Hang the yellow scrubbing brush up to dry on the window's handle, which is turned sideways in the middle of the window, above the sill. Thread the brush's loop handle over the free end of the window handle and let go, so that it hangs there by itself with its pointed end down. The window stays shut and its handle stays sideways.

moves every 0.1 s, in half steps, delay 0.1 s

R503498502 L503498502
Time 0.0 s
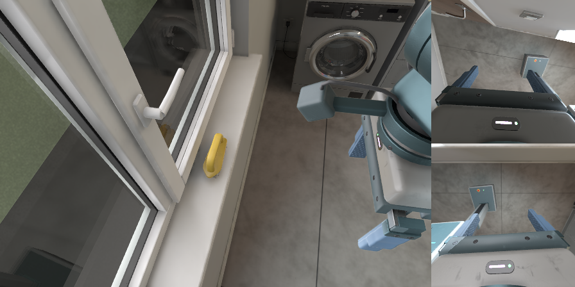C556 R537580283500600500518500598110e626534303 L430581019500600500518500598110e515534048

R503502502 L503500502
R503510502e498510499 L504508500e497512501
R503524499e498522499 L503522499e497526501
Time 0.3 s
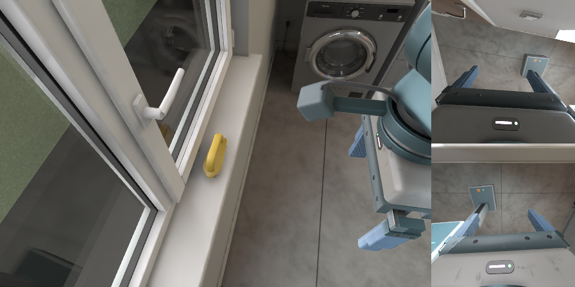C556 R537580284500600500518500598110e626534303 L430581019500600500518500598110e515535048

R503538499e498538499 L503538499e497540501
R503552499e497552505 L502552501e498550499
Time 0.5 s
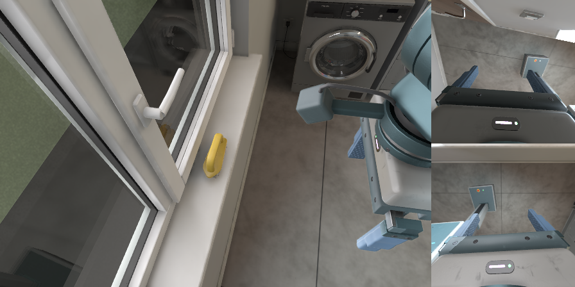C556 R537582284500600500518500598110e626537303 L430583019500600500518500598110e515537048

R503562499e495562511 L502560501e501556498
R502562501e497562508 L503560502e501556498
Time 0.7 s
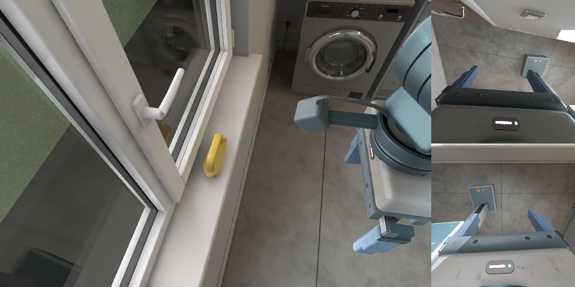C556 R537586283500600500518500598110e625542304 L430588019500600500518500598110e515542048

R503558502e498558503 L503554502e500556500
R503554502e498556499 L504552500e500556500
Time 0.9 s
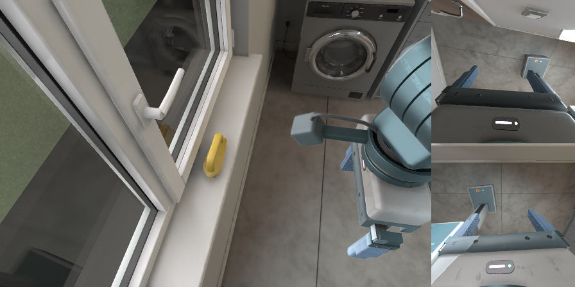C556 R537592283500600500518500598110e625547304 L430593019500600500518500598110e516546048

R504554500e498554499 L504552500e499556502
R504552500e499552497 L504552500e497556501
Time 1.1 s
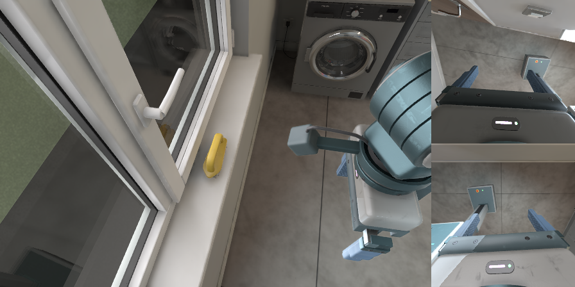C556 R537596284500600500518500598110e625551304 L430597020500600500518500598110e516551048

R503554499e498554499 L503552499e497556501
R502550501e499552497 L502550501e496556502
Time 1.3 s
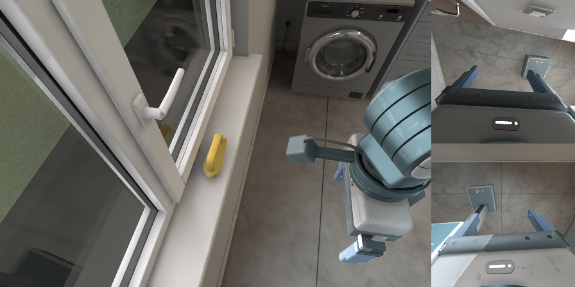C556 R538601283500600500518500598110e625556304 L430602019500600500518500598110e516555048

R502552501e499552497 L502552501e496556502
R503552502e499552497 L503552502e499556502
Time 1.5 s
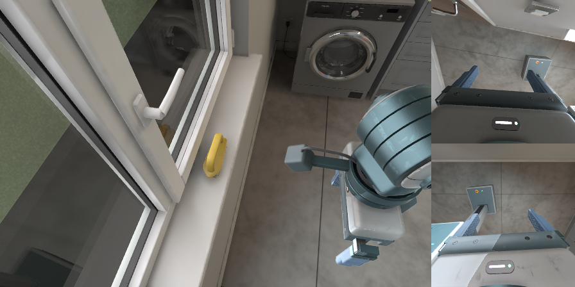C556 R537605283500600500518500598110e625560304 L430606019500600500518500598110e516559048

R503556502e499556502 L503554502e500556500
R504554500e498554499 L504552500e499556502
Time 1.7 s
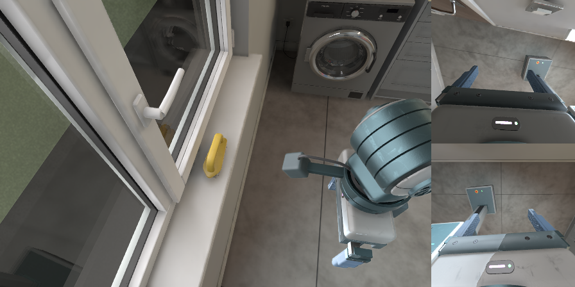C556 R537609283500600500518500598110e625564304 L430610019500600500518500598110e516564048

R504554500e498554499 L503552499e497556501
R502552501e499552497 L503550499e496556502
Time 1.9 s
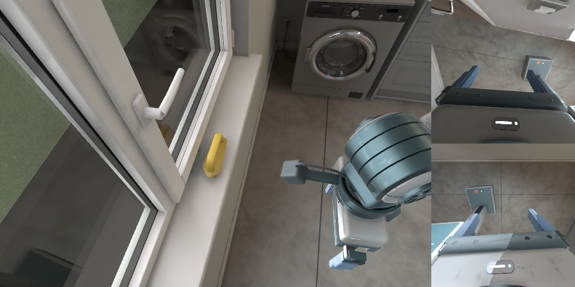C556 R538614283500600500518500598110e625569304 L430615019500600500518500598110e516568048

R502552501e499552497 L502552501e496556502
R502548501e500548493 L502548501e498554503
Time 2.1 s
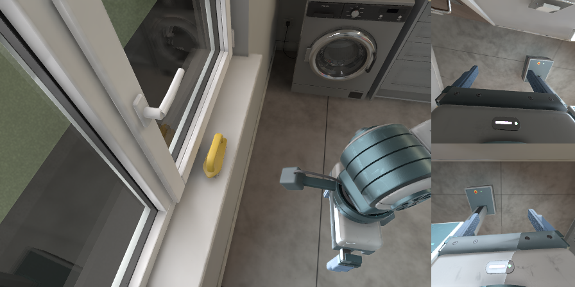C556 R538618283500600500518500598110e625573304 L430619019500600500518500598110e516573048

R503540499e501540487 L503538502e496552507
R504526500e503528488 L503524502e497536505
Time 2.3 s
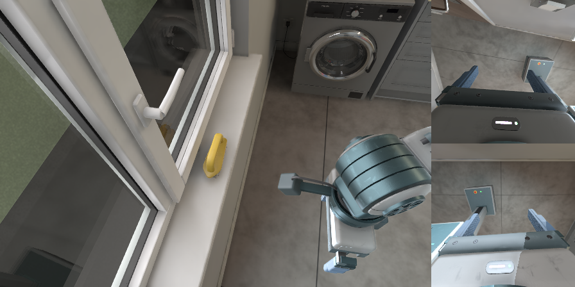C556 R537622284500600500518500598110e625577304 L430623019500600500518500598110e516577048

L504510500
hold
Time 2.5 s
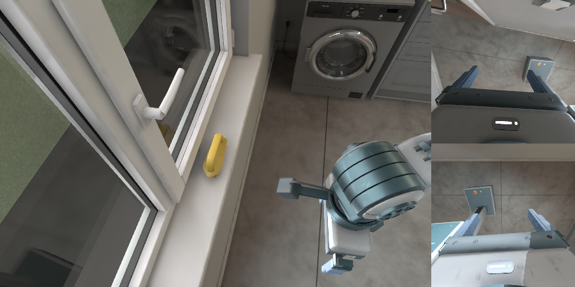C556 R537624283500600500518500598110e626579302 L430625019500600500518500598110e515579048

hold
hold
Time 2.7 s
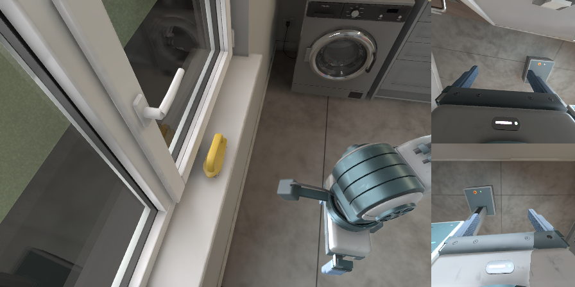C556 R538625283500600500518500598110e626579302 L430626019500600500518500598110e515579048

hold
R496504510500506500500
R487510520500512500500
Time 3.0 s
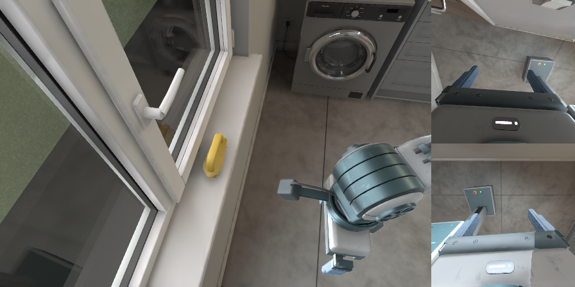C556 R538625284500600500518500598110e626579303 L430626019500600500518500598110e515579048

R474520543498522499500
R461528563497532498500
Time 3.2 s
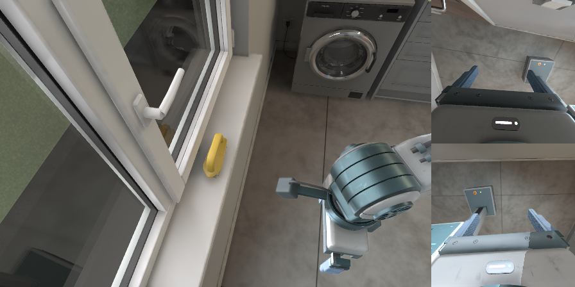C556 R536625285500600500521500598110e624581305 L430626019500600500518500598110e515579048

R453534579497540498500
R448536588497546498500
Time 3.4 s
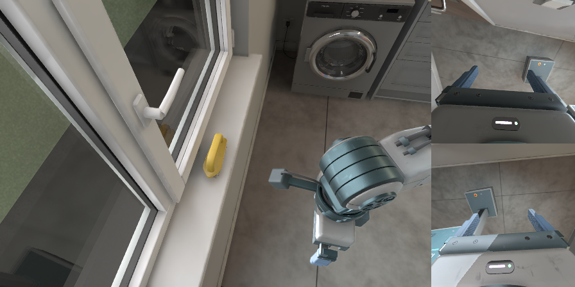C556 R533628290501600499530501595110e620585311 L430626019500600500518500598110e515579048

R444536590497548498500
R444534590497550498460
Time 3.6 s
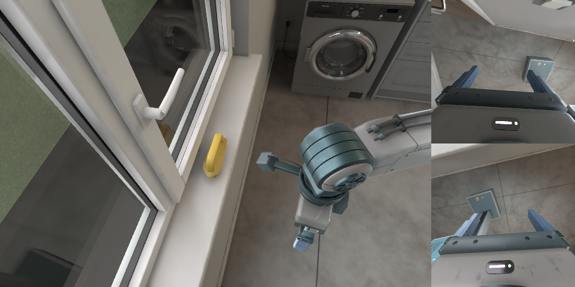C556 R529631297501600497542502591110e615589315 L430626020500600500518500598110e515579048

R445532588497550498460
R444532590498550499460
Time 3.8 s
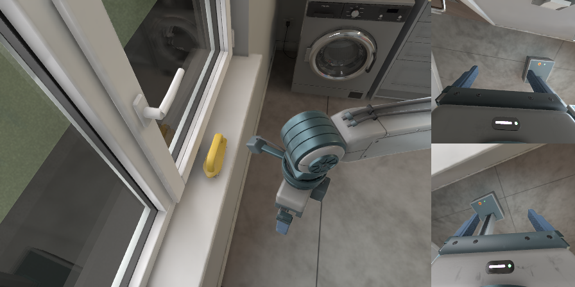C556 R524633304502600496554502584110e611592318 L430626020500600500518500598110e515579048

R443532592498548499462
R443532592498548499500
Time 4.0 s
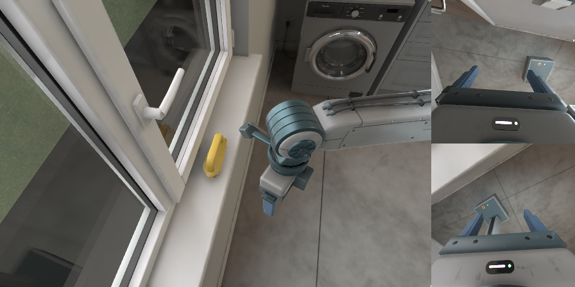C556 R520636311502600495565503576071e607593320 L430626019500600500518500598110e516579048

R443532592497548498500 L502498501
R443532592497548498500
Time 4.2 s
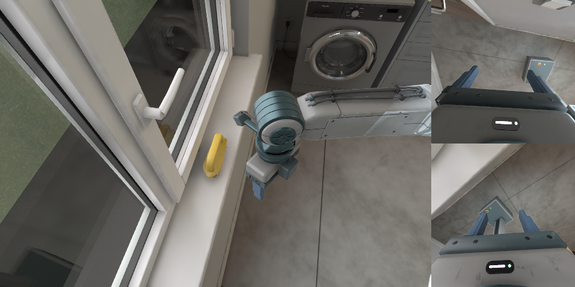C556 R515639319502600494574503567069e603592320 L430626019500600500518500598110e516579048

R443532592497548498500
R441532591498550499500
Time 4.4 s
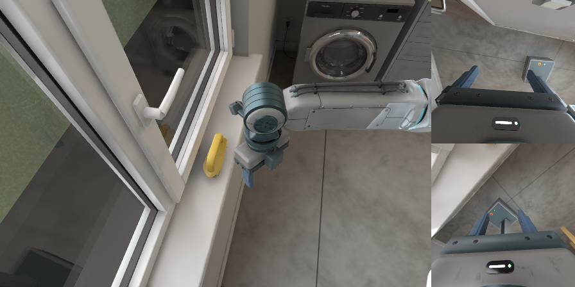C556 R510642326502600492583503556064e598590320 L430626020500600500518500598110e515579048

R443534589498550499500
R443536589498550499500
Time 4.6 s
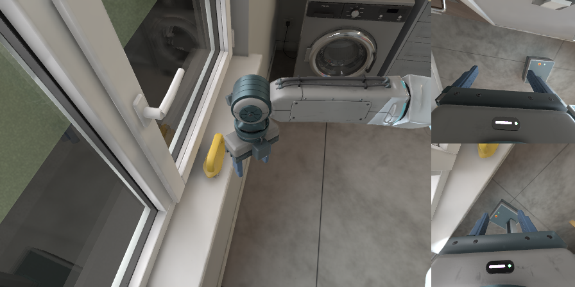C556 R505645335501600490591503541064e592588320 L430626020500600500518500598110e516579048

R443538589498548499500
R442540586498548499500
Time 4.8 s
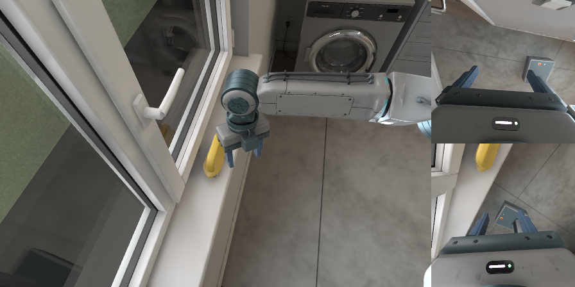C556 R501648341501599489595503531064e586587320 L430626020500600500518500598110e516579048

R442544586498548499500
R441548584498548499500
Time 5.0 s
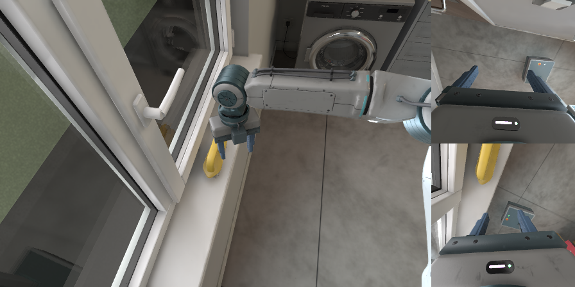C556 R497651348500599489598502518064e578587319 L430626020500600500518500598110e516579048

R443552580498548499500
R444554578498548499500
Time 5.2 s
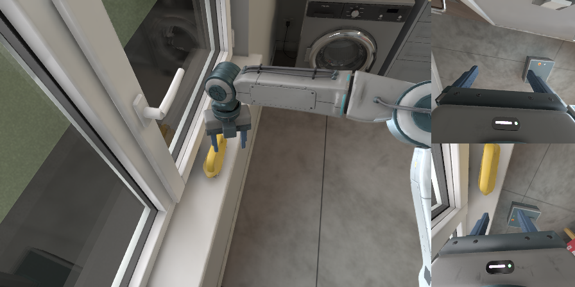C556 R492655355499599488600501505064e570588319 L430626020500600500518500598110e516579048

R450556570498546499500
R456552560498540499500
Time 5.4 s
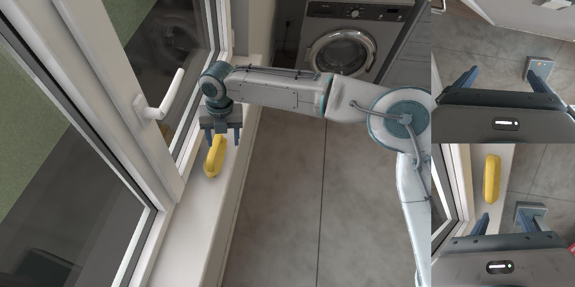C556 R488660361498599487600501492064e561590318 L430626020500600500518500598110e516579048

R467542546498530499500
R478528529500522500500
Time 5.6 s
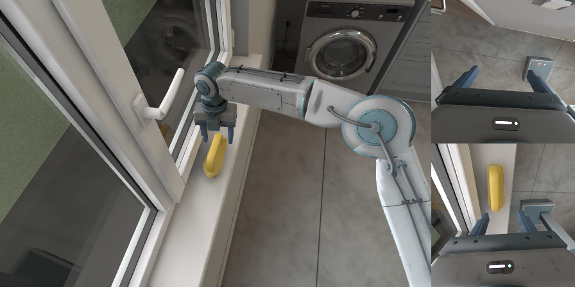C556 R483665367497599486598500479064e555593318 L430626020500600500518500598110e516579048

R488516516
R497506505
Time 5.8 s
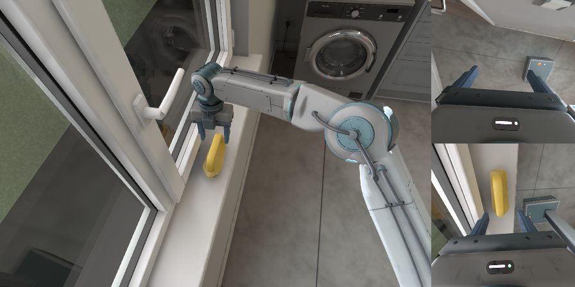C556 R482667368497599486597500475064e552595318 L430626020500600500518500598110e516579048

hold
R503498499
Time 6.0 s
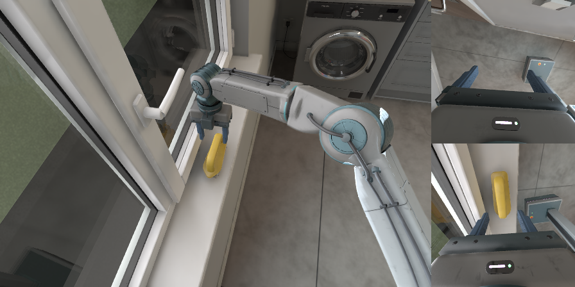C556 R482667369496599487596500473064e552595318 L430626020500600500518500598110e516579048

hold
hold
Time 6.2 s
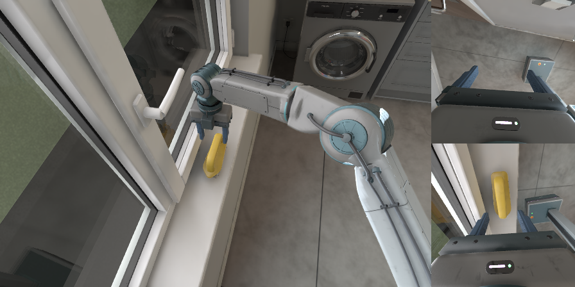C556 R482667369496599487596500473064e552595318 L430626020500600500518500598110e516579048

hold
hold
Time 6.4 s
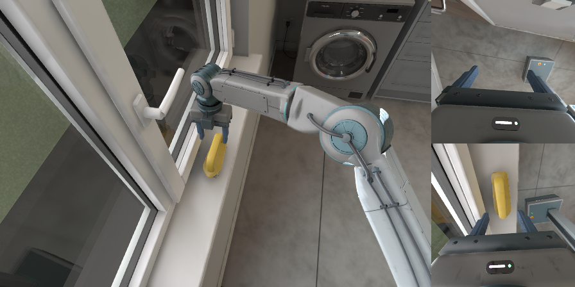C556 R482667369496599487596500474064e552595318 L430626020500600500518500598110e516579048

R506496499
hold
hold
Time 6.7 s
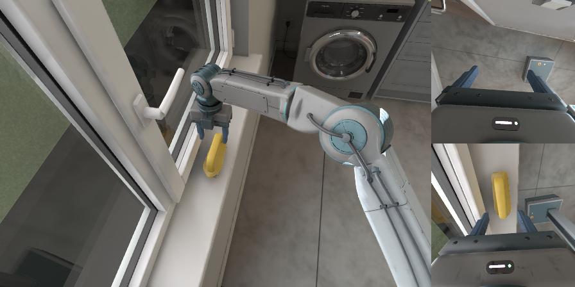C556 R482667369496599487596500474064e552595318 L430626020500600500518500598110e516579048

hold
R503496499
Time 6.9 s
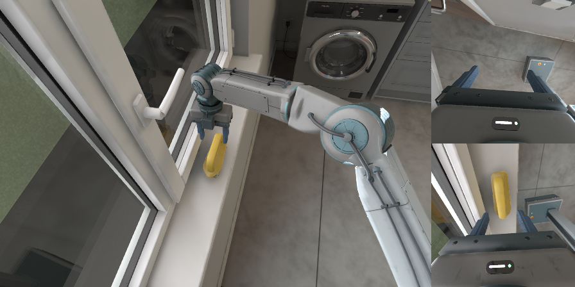C556 R482667369496599487596500474064e552595318 L430626020500600500518500598110e516579048

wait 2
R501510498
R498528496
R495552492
